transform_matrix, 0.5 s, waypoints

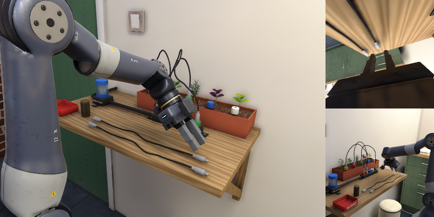R 433 -157 901, 0 -69 -72, 100 -1 2, 27. Base. Camera -72 -377 1210, 77 52 -37, 57 -82 4
matrix: 0.022 1.000 0.004 0.433 0.723 -0.013 -0.691 -0.157 -0.691 0.018 -0.723 0.901; gripper: 0.027
base: 0.000 0.000 0.000

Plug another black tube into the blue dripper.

matrix: 0.000 1.000 0.005 0.433 0.706 0.004 -0.708 -0.164 -0.708 0.004 -0.706 0.867
